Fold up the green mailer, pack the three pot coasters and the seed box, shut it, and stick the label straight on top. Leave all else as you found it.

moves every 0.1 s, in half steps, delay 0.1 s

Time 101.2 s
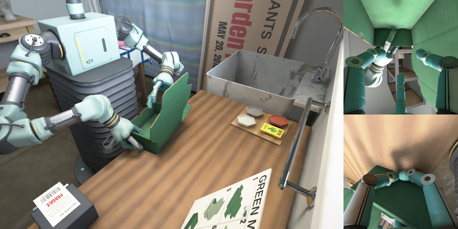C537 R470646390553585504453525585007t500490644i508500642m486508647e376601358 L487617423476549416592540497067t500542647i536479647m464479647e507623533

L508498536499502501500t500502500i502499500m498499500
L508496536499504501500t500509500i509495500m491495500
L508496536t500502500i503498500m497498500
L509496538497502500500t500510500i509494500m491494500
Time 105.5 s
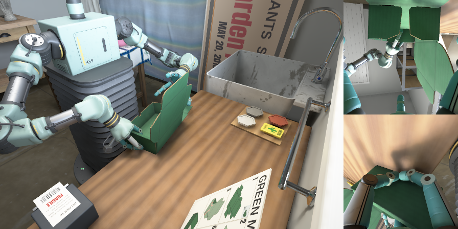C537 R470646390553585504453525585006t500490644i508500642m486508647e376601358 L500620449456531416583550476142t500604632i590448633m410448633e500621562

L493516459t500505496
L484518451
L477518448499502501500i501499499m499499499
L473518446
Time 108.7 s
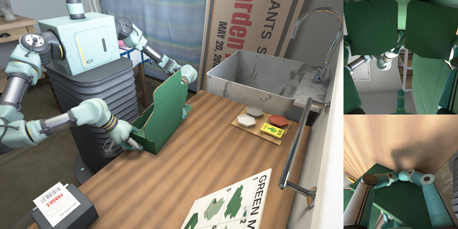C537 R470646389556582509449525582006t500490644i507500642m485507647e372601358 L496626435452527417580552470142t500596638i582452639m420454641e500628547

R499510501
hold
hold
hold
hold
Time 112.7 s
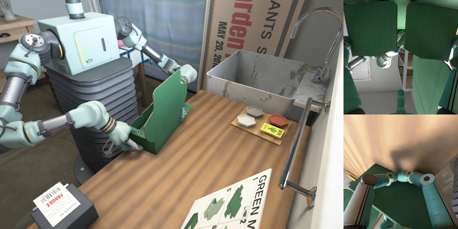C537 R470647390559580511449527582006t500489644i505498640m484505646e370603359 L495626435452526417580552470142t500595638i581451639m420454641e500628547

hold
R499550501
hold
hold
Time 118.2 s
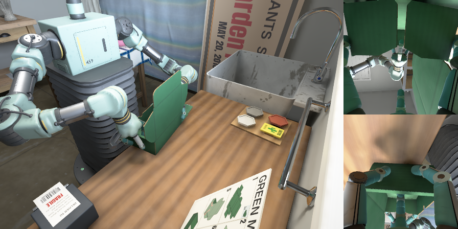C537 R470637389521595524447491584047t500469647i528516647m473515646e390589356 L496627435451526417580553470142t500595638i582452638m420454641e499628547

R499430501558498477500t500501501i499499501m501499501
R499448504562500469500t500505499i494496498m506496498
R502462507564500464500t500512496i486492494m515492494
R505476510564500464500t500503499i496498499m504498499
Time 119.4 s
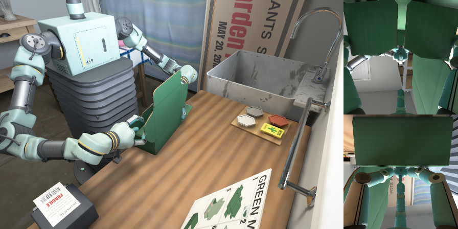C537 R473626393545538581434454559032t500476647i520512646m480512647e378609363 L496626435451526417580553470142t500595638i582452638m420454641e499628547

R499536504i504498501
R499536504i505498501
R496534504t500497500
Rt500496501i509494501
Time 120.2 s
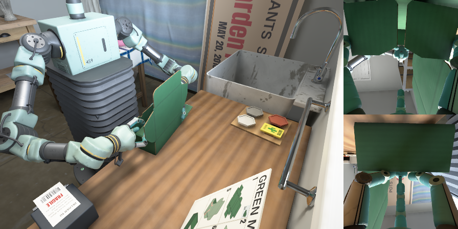C537 R474627393545536581432455558028t500479645i514517645m479512647e379610363 L496626435451526417580552470142t500596638i582452639m420454641e499628547

Rt500492503i516490503
Rt500491503i517490503
Rt500491503i518489502
R497528503t500491503i519489502
R497512503t500490503i520489502
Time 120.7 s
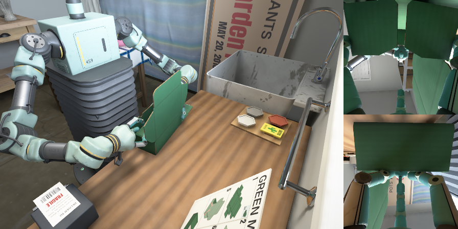C537 R473627393545536581432455558029t500478646i514516646m479512647e379610363 L496626435451526417580552470142t500596638i582452639m420454641e499628547

R497492503i521488502
R497472503t500490503i520491502
R497458500i521490501
R497460500t500499500i519492501
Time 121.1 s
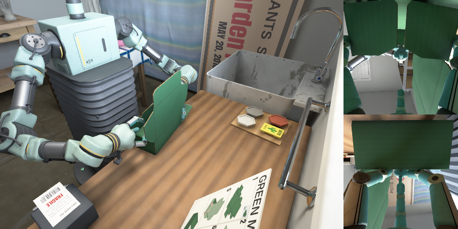C537 R473626393545537581434453558035t500471648i520512647m479512647e379610363 L496626435451526417580553470142t500596638i582452639m420454641e499628547

Rt500506499i513493500
Rt500507498i498501500
Ri487507499
Ri485508499
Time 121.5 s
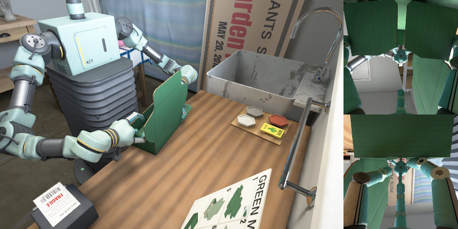C537 R473621393545537581434453558042t500473648i537503647m479512647e378608362 L496626434451526417580552470142t500596638i582452639m420454641e500628547

hold
Ri495503500
L504498498500504500500
L510498495500510500500
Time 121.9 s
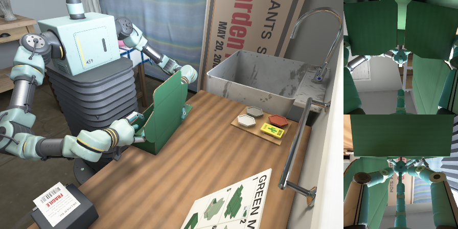C537 R473621393545537581433453558033t500475647i522511647m479512647e378608362 L496626434451526417580552470142t500595638i582452639m420454641e499628547

L514498491500516500500
L516498488500518500500
L516496488500518500500
L515496489500518500500
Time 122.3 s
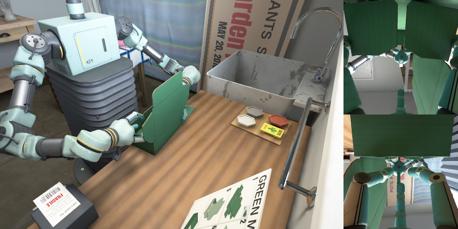C537 R473621393545537581433453558033t500475647i521512647m479512647e378608362 L497627434448526419578553466142t500596638i582452639m420454641e502627544

L511496494
hold
hold
hold
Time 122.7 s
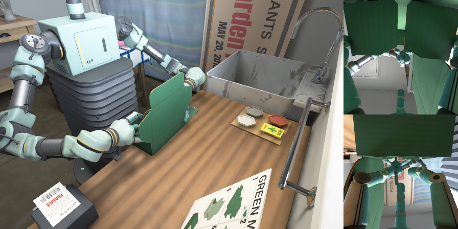C537 R473621393545537581433453558033t500475647i521512647m479512647e378608362 L499627432441526424575553460142t500596638i582452639m420454641e505624540

hold
R499470501m499501500 L499496499t500498501i498502502
R499446504499500501500t500499500i501500500m498501500 L497496497t500499500i499501500
R502436510488502508500 L496494496t500501499i501500499m499500499
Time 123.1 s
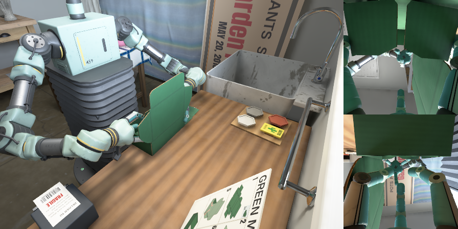C537 R473620393545537581433453558033t500475647i521512647m479512647e378608362 L499626432440526424575553459142t500595638i582451639m420454641e505624539

R507446519475504516500 L497494497t500502498i502499498m498499498
R513474530458506527500 L502492504499498499500t500504497i503498497m496498497
R519498539445508534500 L508488512t500501500i501499500m498499499
R524516542437510541500 L520482529t500503498i503499498m494496495
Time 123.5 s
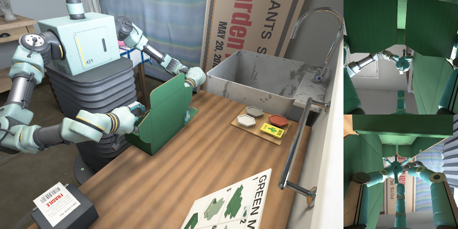C537 R474614396543551575438456565036t500474647i522512647m478513647e380601359 L499626431441526424575552459142t500599636i585450636m418453639e505624539

R525526547433512542500 L529478542t500499501i499501501m499499499
R525532547432512541500 L536474553t500497502i498502502
R524536545432512541500 L535476560t500494504i495504504m505502503
R522544541436510539500 L528480565500498506500t500499501i498502501m502501501
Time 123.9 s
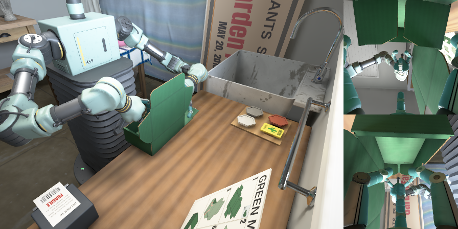C537 R478619402531580551450468581036t500474647i522512647m478513647e391591357 L504623437441526423575552460142t500597637i584451637m416452637e506622543

R519556536443510535500 L517488568499496510500t500493504i490506506m510506506
R514582526459508525500 L502500574500492518500t500497502i497502503m502501502
R508606518 L486510579500488524500t500495504i494503505m505503505
R503614508 L474516581500486530500t500497502i498501502m501501502
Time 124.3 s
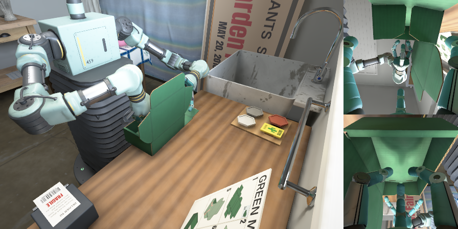C537 R481628406518595525459485590036t500474647i522512647m478513647e406582361 L507622447442523422573556462142t500592640i578455642m422455641e505620551

R499604504 L467520583502484531500t500493504i496502503m504502503
R499584501 L465522584501484533500t500496503i495503503m506503504
R496564502 L464524586501482533500t500493504m506503503
R497540500 L465526584501482533500t500492502i495503502m506503502e424512585
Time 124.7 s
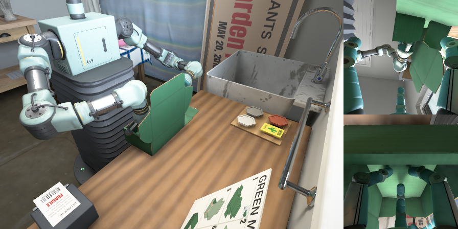C537 R481644407516596522460486590036t500474647i522512647m478513647e408590363 L503625460445514417566568468142t500586645i574458645m426457645e497622565

L465526584501482533500i496502501m506503501e423510581
L468530578502484534500t500493500i496502500m505503500e424508571
Rt500498501 L470536570502484534500t500494500i495503500m504503500
Ri502499501 L475544558498486533500t500497500i495503500m504503500
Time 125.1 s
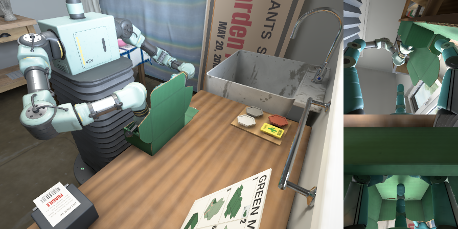C537 R481645407517596521459487590034t500476646i521514646m478513647e408592364 L498628471451507413558577473140t500577646i569460646m433461647e485624578

Rt500497502 L479552548495488533500t500494500i495503500m504503500
Rt500496502i502498502 L484562536489492533500t500498500i495503500m504502500
L487570526484494534500t500494500i495503500m504502500
Rt500495502i503497502 L494578513481496534500t500493500i495503500m504502500
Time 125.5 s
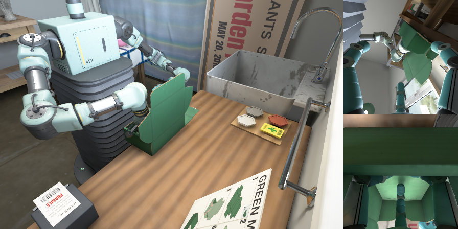C537 R481645406517596521459488591034t500477645i521514645m478513647e408591364 L495637479457496410544586475126t500571647i561465647m439465647e475626584

Rt500495503 L495586503479496532500t500495500i495503500m507504500
Rt500494503i503497503 L498592496479498532500t500493500i495503500m504502500
L498594493478498531500t500493500i495503500m506504500
Ri504496503 L504590490480498528500t500493500i495503500
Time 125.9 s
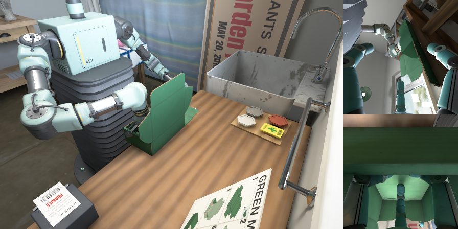C537 R481645407517596521459488591034t500476646i521514646m478513647e408591364 L495649480461479410529589466111t500563647i555468646m445468647e469635578

Rt500494503 L508584488484498524500t500494500i495503500m504502500
Rt500493502 L519568482491498516500t500495500i495503500m504502500
Rt500493502 L527554476t500501500i495503500m504502500
Ri505497502 L538532469t500501500m504502500
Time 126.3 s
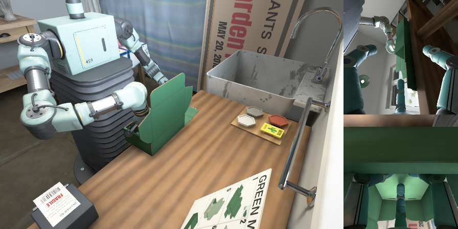C537 R481645407517596521459487590034t500476646i521513646m478513647e408591364 L496660479465467412520589459099t500556647i550471646m449470647e469642566

L543514466t500499500m503502500
Rt500493503 L537500471500500500500t500497500
Ri506497502 Lt500492500i488507499m511507499
Lt500499500i499500500m501500500
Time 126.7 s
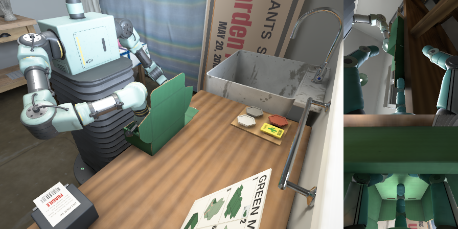C537 R481645407517596521459487590034t500475646i521513646m478513647e408591364 L502664475465466413518589458093t500555647i547473646m453473647e474643557

Li502499500
Rt500492503 L501498499
hold
Ri507497502
L500494500
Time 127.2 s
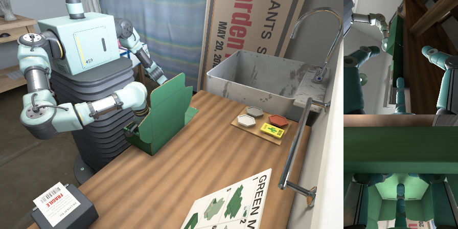C537 R481645407517596521460487591035t500475646i521513646m478513647e408591364 L503664474465466413518589458091t500554647i546473646m454473647e475643556

L499472501509502502500
Rt500491503 L496444504517502505500
L493412502527504505500e484470587
Ri508497503 L487390497533504505500
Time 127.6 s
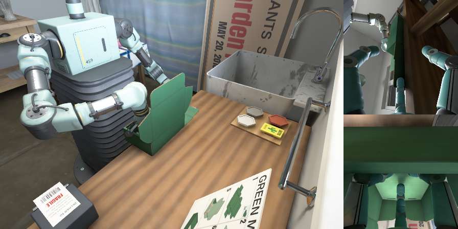C537 R481645407517596521460487591035t500475646i521513646m478513647e408591364 L503661474465468412517590461091t500554647i546473646m454473647e475642559

L482376484540504500500
Rt500491503 L477372469545502494500m499500500
Rt500491503 L477376448543506485500
Ri509498503 L479388430540510476500
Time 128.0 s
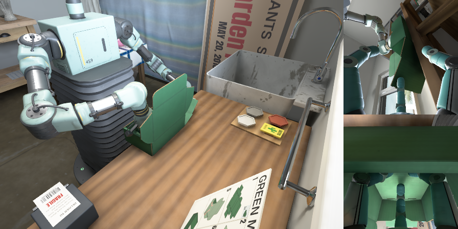C537 R481645407517596521460487591035t500475646i521512646m478513647e408591364 L501646473463485408516596478090t500554647i546473646m455474647e474635574

L484406416529518467500m498498500
Rt500491503i509498502 L492428410523526459500
L499448414516532452500
L505464419510536450500m498498500
